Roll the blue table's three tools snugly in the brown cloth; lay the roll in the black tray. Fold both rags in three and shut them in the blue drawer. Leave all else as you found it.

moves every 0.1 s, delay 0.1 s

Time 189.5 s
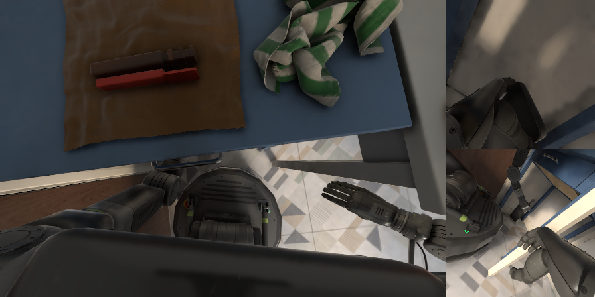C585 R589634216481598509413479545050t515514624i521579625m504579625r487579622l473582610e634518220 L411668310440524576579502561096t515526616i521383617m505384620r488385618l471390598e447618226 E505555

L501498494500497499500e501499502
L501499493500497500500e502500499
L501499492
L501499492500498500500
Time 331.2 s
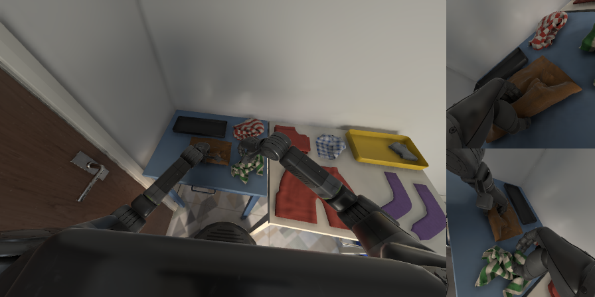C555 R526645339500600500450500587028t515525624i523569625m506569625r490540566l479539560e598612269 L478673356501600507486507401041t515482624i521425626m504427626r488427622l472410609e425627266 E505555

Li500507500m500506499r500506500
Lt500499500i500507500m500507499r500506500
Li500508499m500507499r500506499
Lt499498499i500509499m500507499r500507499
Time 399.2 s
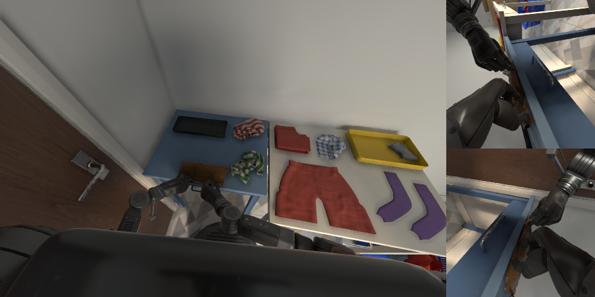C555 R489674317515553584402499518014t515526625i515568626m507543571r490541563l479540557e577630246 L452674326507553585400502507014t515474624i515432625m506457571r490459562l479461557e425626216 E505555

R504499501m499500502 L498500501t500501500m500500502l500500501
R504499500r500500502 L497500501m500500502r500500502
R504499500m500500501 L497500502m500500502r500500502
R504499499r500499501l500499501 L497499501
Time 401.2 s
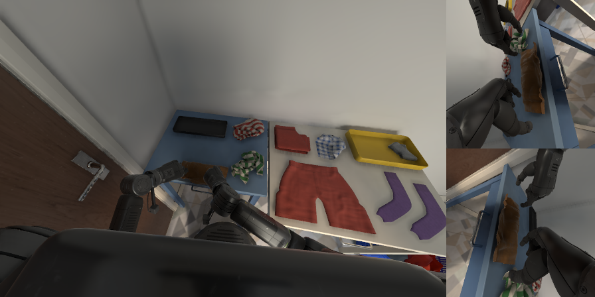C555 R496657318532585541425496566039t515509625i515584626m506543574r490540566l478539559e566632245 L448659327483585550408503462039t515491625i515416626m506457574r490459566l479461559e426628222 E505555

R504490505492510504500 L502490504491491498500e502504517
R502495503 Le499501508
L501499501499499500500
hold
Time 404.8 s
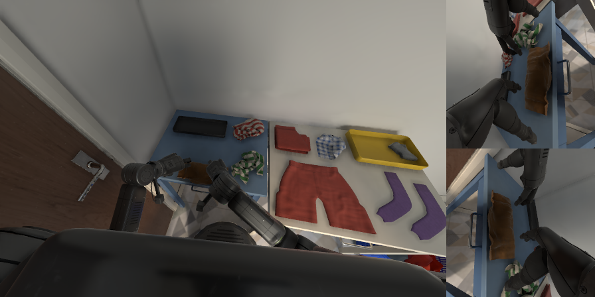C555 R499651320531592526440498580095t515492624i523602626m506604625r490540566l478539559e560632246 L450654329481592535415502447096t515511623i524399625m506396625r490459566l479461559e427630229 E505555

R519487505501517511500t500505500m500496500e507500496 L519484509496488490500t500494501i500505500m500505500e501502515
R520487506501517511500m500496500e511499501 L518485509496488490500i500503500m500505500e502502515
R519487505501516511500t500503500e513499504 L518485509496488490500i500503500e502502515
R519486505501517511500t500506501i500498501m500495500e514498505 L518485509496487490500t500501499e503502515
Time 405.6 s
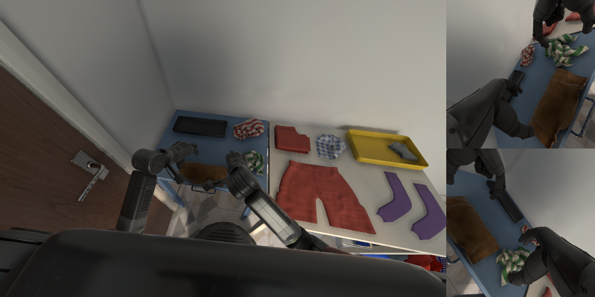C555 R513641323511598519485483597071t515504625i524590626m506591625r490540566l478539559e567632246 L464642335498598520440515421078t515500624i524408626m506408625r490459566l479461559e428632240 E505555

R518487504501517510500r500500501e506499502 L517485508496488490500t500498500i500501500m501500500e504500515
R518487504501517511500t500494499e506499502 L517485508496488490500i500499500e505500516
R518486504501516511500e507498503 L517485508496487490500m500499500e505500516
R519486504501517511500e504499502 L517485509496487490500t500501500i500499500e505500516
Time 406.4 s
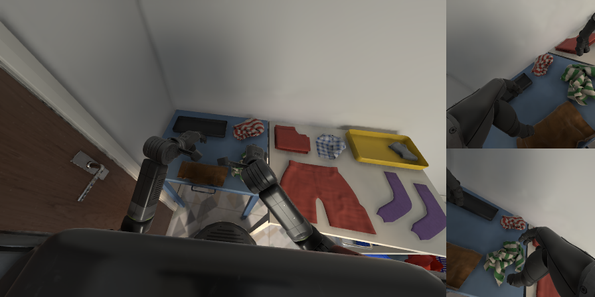C555 R525632325493598520530483594076t515501624i524592626m506592626r490540566l479539559e571631247 L476632340517598513470517406076t515499625i524408626m506408625r490459566l479461559e431632252 E505555

hold
R500499500500500500500
R500499500
hold
R499499500 L499500500
hold
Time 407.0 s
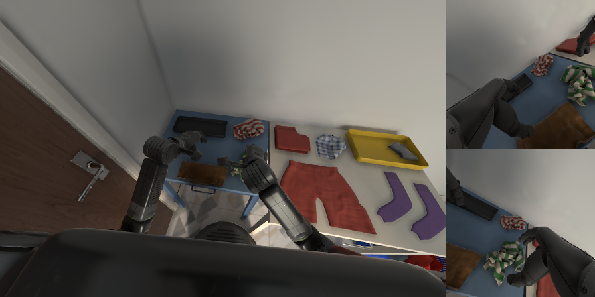C555 R525632325494598520529483594076t515501624i524592626m506592626r490540566l479539559e571631247 L476632340517598513470518406076t515499625i524408626m506408625r490459566l479461559e432632252 E505555

R499499500
hold
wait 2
R500501500 L500501500
R500507500e500507499 L500507500e495506501
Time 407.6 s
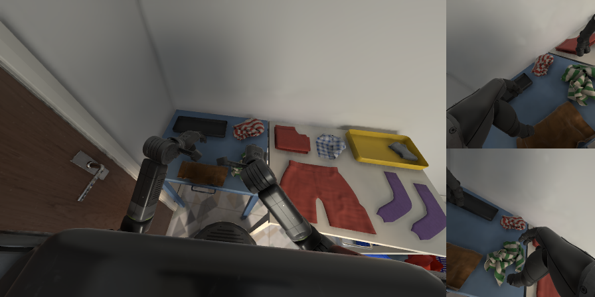C555 R524632325494598520529483594076t515501624i524592626m506592626r490540566l479539559e570631247 L476632340517598513470518406076t515499625i524408626m506408625r490459566l479461559e431632252 E505555

R500516500e500516499 L500516500e492514503
R501525500e501524499 L501524500e490521503
R501529500e501525497 L501529500e491523501
R501528500e501525497 L500528500e492522500
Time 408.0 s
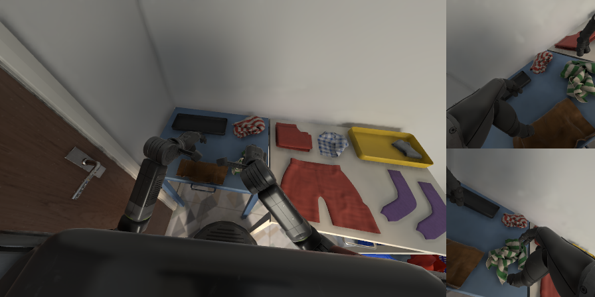C555 R524633325494598520529483594076t515501624i524592626m506592626r490540566l479539559e570630246 L476633340517598513470518406076t515499625i524408626m506408625r490459566l479461559e429630252 E505555

R500526500e500524499 L500527500e494523501
R500523500e500524501 L501523500e495523503
R500521501e500524502 L501522500e495523504
R501522501e500525502 L500522500e495523504
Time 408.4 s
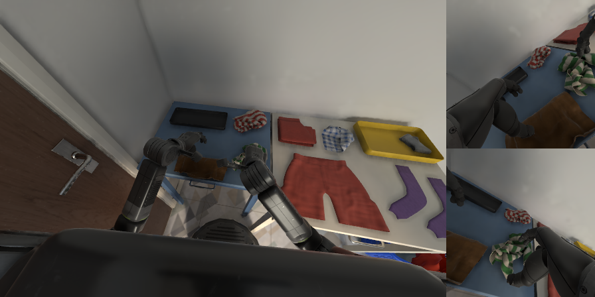C556 R524634323493598520529483594076t515501624i524592626m506592626r490540566l479539559e571630244 L475634338517598513470518406076t515499625i524408626m506408625r490459566l479461559e426629251 E505555

R501520501e499525503 L500520501e495523506
R501516500e498524505 L500515501e495521508
Re498514504 Le495512507
hold
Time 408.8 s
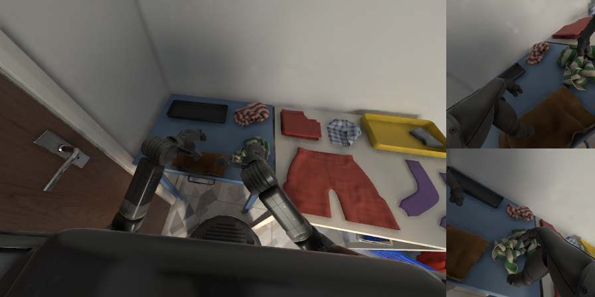C557 R524632320494598520529483594076t515501624i524592626m506592626r490540566l479539559e570630243 L475632335517598513470518406076t515499625i524408626m506408625r490459566l479461559e424628250 E505555

hold
hold
R500501500
hold
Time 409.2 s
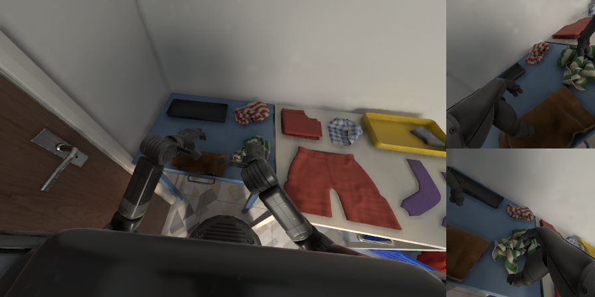C557 R524631320494598520529483594076t515501624i524592626m506592626r490540566l479539559e570631243 L475631335517598513470518406076t515499625i524408626m506408625r490459566l479461559e423629251 E505555

B502503504
B509512517
B518524533
B523532544
B522529539
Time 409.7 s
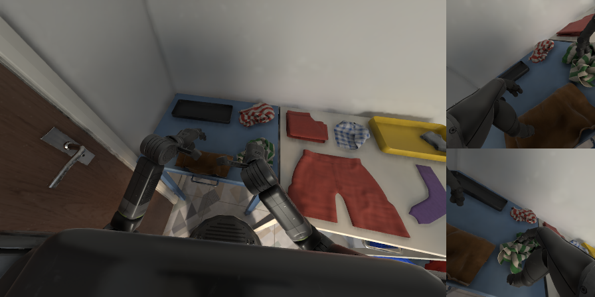C557 R523631321493598521529482594076t515501624i524592626m506592626r490540566l479539559e568631245 L474631336516598514470518406076t515499625i524408626m506408625r490459566l479461559e421629253 E505555

B514519525
hold
hold
hold
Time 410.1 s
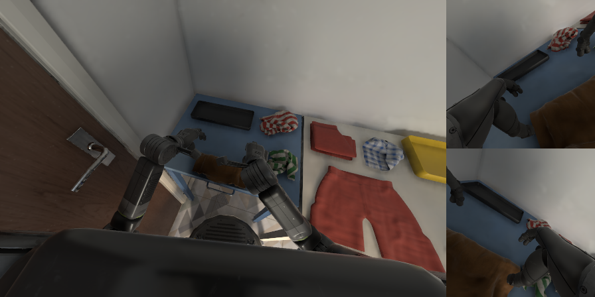C557 R525631319494598519529483594076t515501624i524592626m506592626r490540566l479539559e572631241 L476632334518598512470517406076t515499625i524408626m506408625r490459566l479461559e425629248 E505555

hold
hold
hold
hold
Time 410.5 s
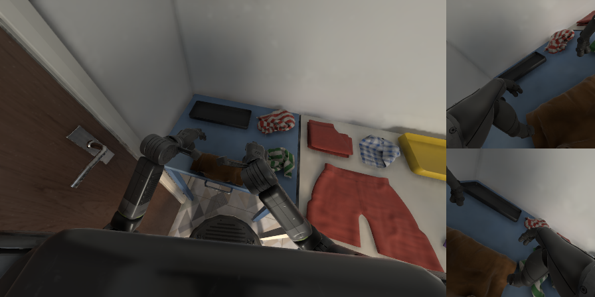C557 R524631320493598520529483594076t515501624i524592626m506592626r490540566l479539559e569631243 L475631336517598513470518406076t515499625i524408626m506408625r490459566l479461559e422629251 E505555

hold
hold
hold
Le509503497
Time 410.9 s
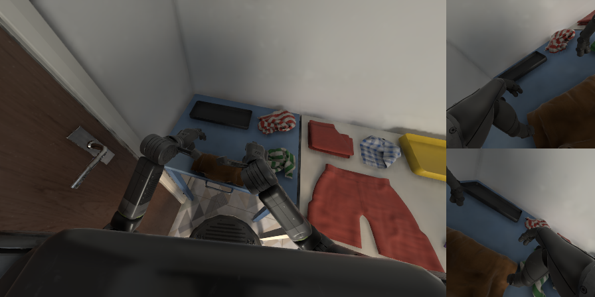C557 R524631320494598520529483594076t515501624i524592626m506592626r490540566l479539559e570631243 L475632335517598513470518406076t515499625i524408626m506408625r490459566l479461559e423629251 E505555

Le515505495
hold
hold
hold
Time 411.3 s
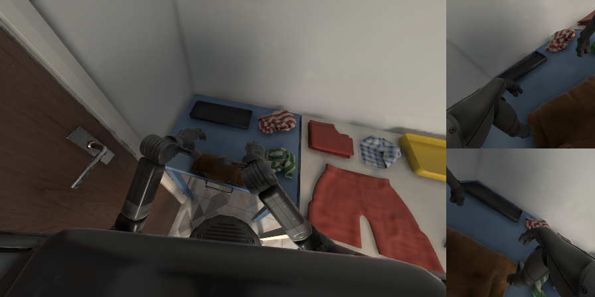C557 R524631320494598520529483594076t515501624i524592626m506592626r490540566l479539559e570631243 L475631335517598513470518406076t515499625i524408626m506408625r490459566l479461559e427630249 E505555

hold
R499508499497500501500t500502500 L500507499497500501500
R498516498494500501500t500508501i500498500m500497500r500500499 L499515498494500503500t500492500i500503500m500504500r500500499l500500499
R498521497492500501500t500502500m500498500r499500500 L499521497493499503500t500499500i500501500m500502500r500501500l501500500
R498521498492500502500t500505500m500498500 L498521497493499503500t500494500i500503500m500504500l501500500
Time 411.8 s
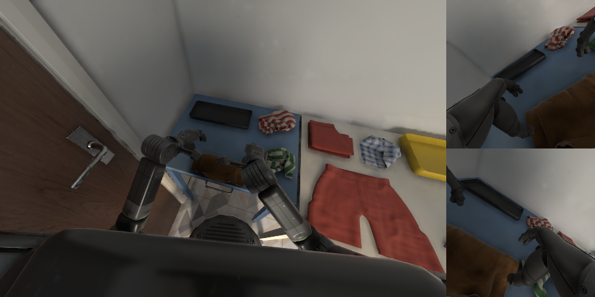C557 R523634320493598517529486595073t515504624i524592626m506592626r490540566l479539559e569631242 L475634335516598509470514406074t515497625i524408626m506409625r490459566l479461559e427630249 E505555

R498521497492500502500t500498500i500499500r500500501 L498521496492499503500t500501500i500501500m500499500l500500501
R498520497493500502500 L498520497492500504500m500499500
R499515499495500501500 L500515498
R499510500 L500509500
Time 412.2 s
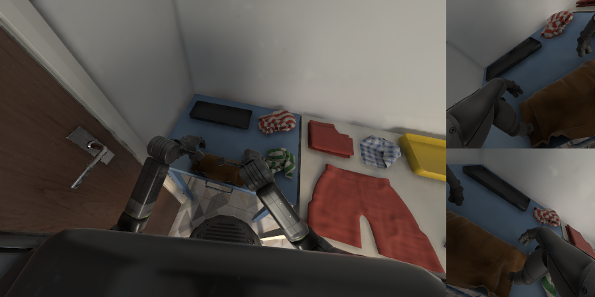C557 R522642318491599506530497595070t515505625i524590626m506590626r490540566l479539559e568632240 L474643333511599500471503404070t515495625i524410626m506410625r490460566l479461560e427630249 E505555

R500506500e506499502 L500506500
R500506500e511498504 L500506500
R501506500e512497505 L501506500
R500505500e510497504 L501505500
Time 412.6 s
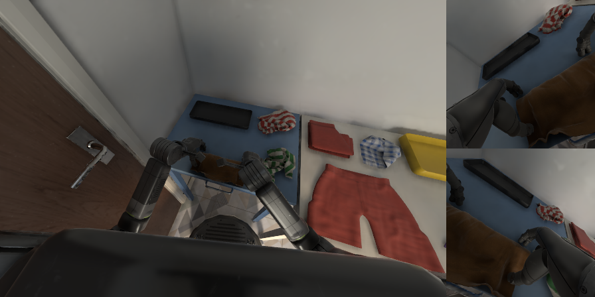C557 R522646318490599504530499596071t515504625i524590626m506590626r490540566l479539559e570631241 L474646333510599498470501404070t515495625i524410626m506410625r490460566l479461560e427630248 E505555

R500503500
L500501500
hold
hold
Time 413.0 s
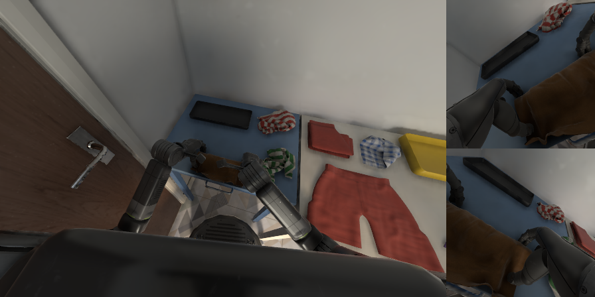C557 R522648318490599504530499596071t515504625i524590626m506590626r490540566l479539559e572631242 L474648333510599498470501404070t515495625i524410626m506410625r490460566l479461560e427630248 E505555

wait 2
R501500501 L501501501
R500501501
R500502501 L501502500
R500502500 Lt500501500
R500502500 L500502500
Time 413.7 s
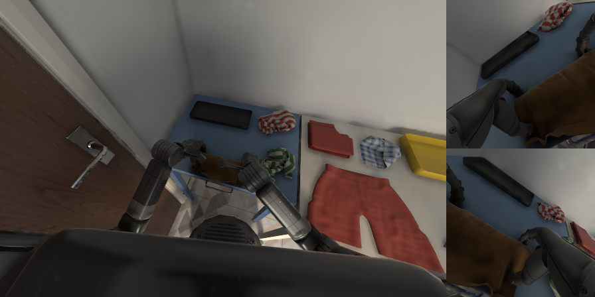C557 R522648318490599504530499596071t515504625i524590626m506590626r490540566l479539559e572631242 L474648333510599498470501404071t515496625i524410626m506410625r490460566l479461560e427630248 E505555

R501502500
hold
Lt501500500m500501500
Rt500507500i500496500m500496500r500500499l500500499 Lt501493500i500503500m500504500r500499499l500500499
Rt501519499i499491500m500491499r500500497l500500498 Lt500499500i500501500m500502500r500499500
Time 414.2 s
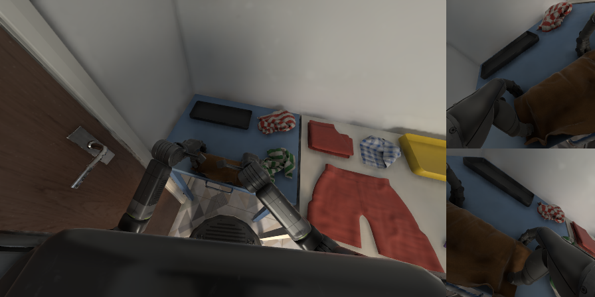C557 R522648318490599505530499596071t515504625i524590626m506590625r490540566l479539559e573631242 L474648333510599498470501405070t515495625i524410626m506411625r490460566l479461560e427630248 E505555

Rt501530497i499485500m500484498l501500497 Lt500493500i500503500m500503500
Rt500496500i500502500m500501500r500500501l500500501 Lt500499500i500501500m501500500
Rt499483500 Lm500499500l500500501
R500501501t499476500 Lt500501500m500499500
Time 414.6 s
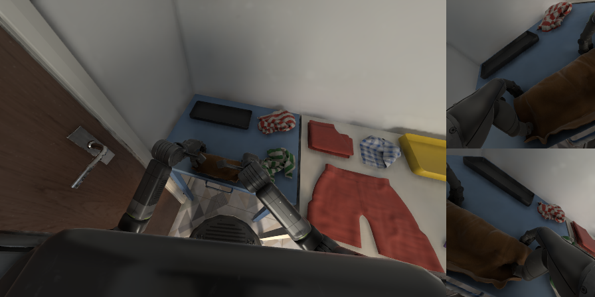C557 R522648318490599504530499596048t516519624i523583626m506582625r490540565l479539558e573631242 L474648333510599498470501405065t515493624i524413626m507413625r490459566l478461559e427630248 E505555

Rt499484499
Rt500491499m500502501
Rt500499500m500503501
Rt500506501i500497500m500499501 Lt500498500m500501500
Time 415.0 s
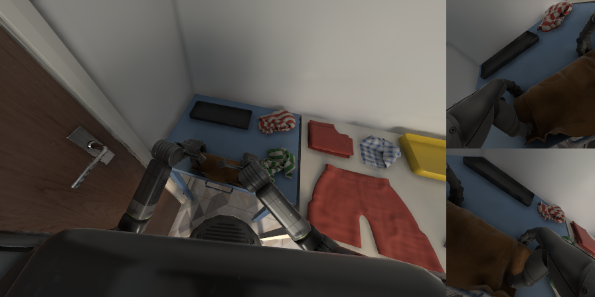C557 R522648318490599504530499595073t515499624i523587626m506586625r490540566l479539559e572631242 L474648333510599498470501404066t515494624i524413626m506412625r490459566l478461560e427630248 E505555

Rt500507501 Lt501490500i500504500m500505500r500500499l501500498
Rt500506500i500498500 L501502501t500497500i500501500m500501500r500501500l501500500
Rt500505500 Lt500489500i500505500m500505500r500500499l500499498
Rt500506500i500497500m500496500 Lt501486499i500507500m500507499r500500497l500500497
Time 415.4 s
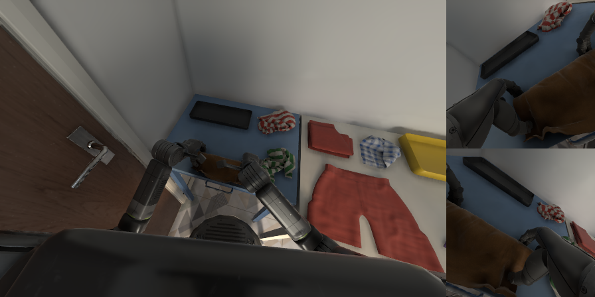C557 R522648318490599505530498595064t515506624i523585626m506585625r490540566l479539559e572631242 L474648333510599498470501405060t515490624i524415626m506415625r491460565l479461559e427630248 E505555

Rt501517499i500490499m500490498r500500498l500500498 Lt501490499i500505499m500505499l501500497
Rt502528496i499484498m500484497r500500497l501500497 Lt500491499i500506499m500505499r500500497l501499498
Rt502526495i499485498m500485497r500500497 L500501500t500496500m500504500r499500497l501499498
Rt501514497i500490499m500489499r500500497l501501497 Lt500498500r499500498
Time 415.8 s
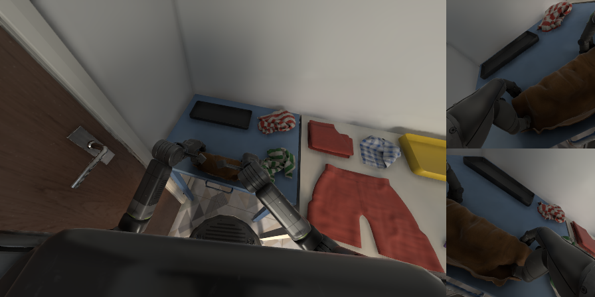C557 R522649318490599504530499596029t516528622i523572624m506572623r490540564l479539557e572631242 L474648333510599498470501405041t516479624i524423625m506423624r491459562l479460556e427630248 E505555

Rt499501501i500494500m500494501r500500497 Lt500503501i500499501m500499501r500500501l501501501
Rt498492503i501499501m500499502r500500497l500500498 L500502501t499507501i500496501m500496501r500501503l500501504
R500501500t499491503r500500497l500500498 Lt499508501
R500502500t499495502i500499501m500499502r500501499l500501499 L500502500t499508500r500500502l500500503
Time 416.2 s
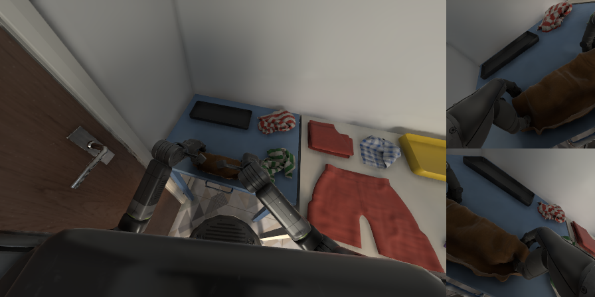C557 R522649318490599504530499596019t516531623i523565624m506565624r490540560l479540554e572631242 L474648333510599498470502404044t516480624i524422626m506422625r490460563l479461557e427630248 E505555

Rt500498501m500499501r500502500 Lt499508500r500500502
R500502500m500499501l500500501 Ll500500501
Ri500498500m500498500r499500501l500500502 Lt500505500r500500501
R500502500t500497501i501500500m500500501r500500502 Lt500497500i500502500m500501500
Rt500493501i501506500m500506501r500499503l501499502 L500501500t501490499i500505499m500504499r500499499l500500499
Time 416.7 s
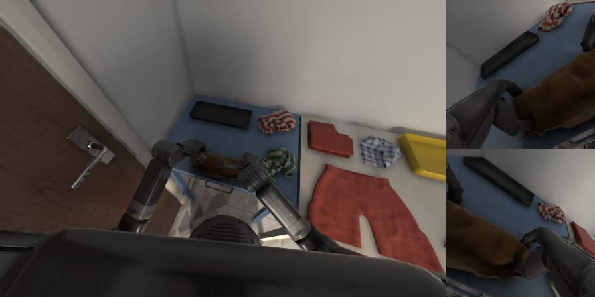C557 R522649318490599505530499595019t516529624i523563625m506563624r490541560l478540555e572631242 L474648333510599498470501404051t515487624i524421626m506421625r490460565l479461560e427630248 E505555

R500501500t499489501i500512500m500512501r500499505l501498503 Lt501482498i499508499m500508498r500500497l501500497
Rt499488501i500512501m500513501l500499504 Lt501480497i499509499m500509498r500500497
Rt499489500i500508500m500511500l500500502 L500502501t500489498r500500497l501499497
Rt500491500m501508500r500500501l500500501 Lt500498500i500503500m500503500r500500497
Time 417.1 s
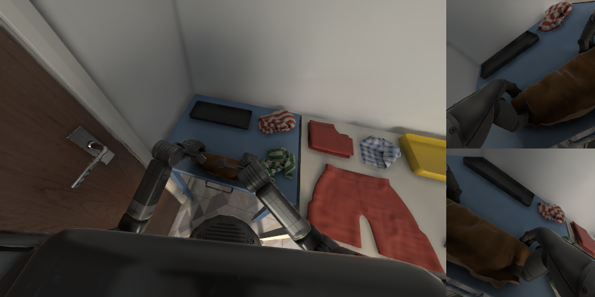C557 R522648318490599504530499596039t515520624i524575626m506574625r490540565l479539559e572631242 L474649333510599498470501404024t516468622i523430625m506429623r490460563l479461557e427630248 E505555

Rt500493500m501506501 Lt500503501m500502501r500500497l500500498
L501501500t500504501m500500501r500500497l500500498
Lt499504501i501500500m500500501r500499499
Rt500501500m500502500 Lt499504501r499498500l500499500
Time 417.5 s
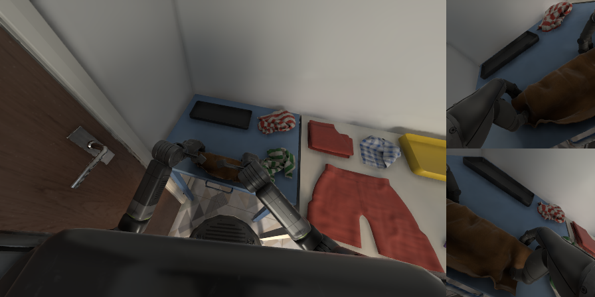C557 R522648318490599504530499596050t515513624i524577625m507579625r490540566l479539559e572631242 L474649333510599499470502404023t516469622i523431625m506431624r490460559l479460554e427630247 E505555

Rt501508500i499497500m500498500r500500499 L500502500m500499501r499499502
Rt501514498i499494499m499495499r500500497l500501498 Lt500504502r500500502l500500502
Rt501518497i499492499m499492498l501500497 Lr500500503
Rt500511498m500494499r500500497l501501497 Ll501501502
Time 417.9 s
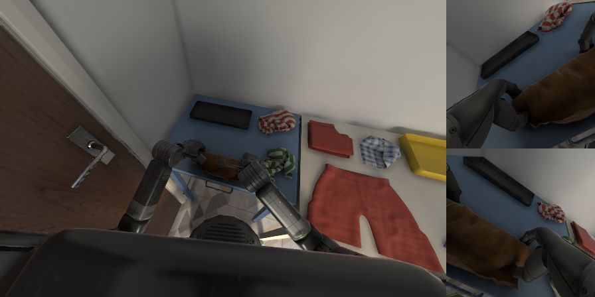C557 R522649318490599504530499596036t516523623i523573625m506576624r490540564l479539558e572631242 L474649333510599499470502404024t516470623i524431625m506431624r490459561l478460555e427630247 E505555

Rm500496500r500500497l501501498 L500502500t500505501i500499501r500500502l500500501
R500500500t500500501r500500497l500500498 Lt499507501i500497501m500497501r500500502l500500502
Rt500497501m500499501r500500497l500500498 Lt499510501i500495501m500495501r500500502
R500501500t500497501i501500501r500501498l500501498 Lt499510501i500495500r500500502l501501503
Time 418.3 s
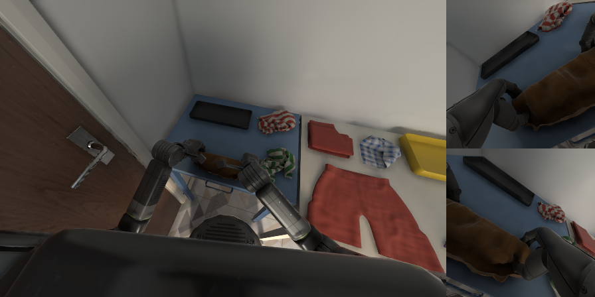C557 R522649318490599504530499596025t516530623i523569624m506571624r490540560l479540555e572631242 L474648333510599498470502404028t515472624i524429626m506430625r490459564l478460557e427630248 E505555

Rt500497501l500501499 L500502500t500509501m500495501l500500501
Rt500497501m500500501r500501501l500500501 L500501500t500508500m500496500r500501501l500500501
Rr500500502l500499502 Lt500508500m500496500
Rr500500503l500499503
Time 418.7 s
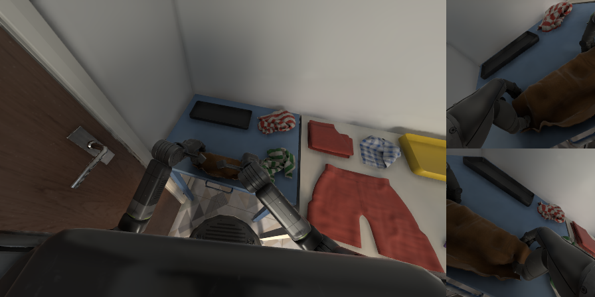C557 R522649318490599504530499596028t516527623i524569625m506571624r490541560l479540554e572631242 L474648333510599498470501404041t515481624i524425626m506425625r490460566l478461559e427630248 E505555

L501502500t500497500i500502500m500501500
R500501500t499497501i500501500r500500502 Lt501485499i499507499m500507499r500500499l501500499
Rt499495501i500503500m500501501r500499503l501499502 Lt502474495i499512498m500512497r500500497l501500497
Rl501499503 Lt503470492i499514497m500514496
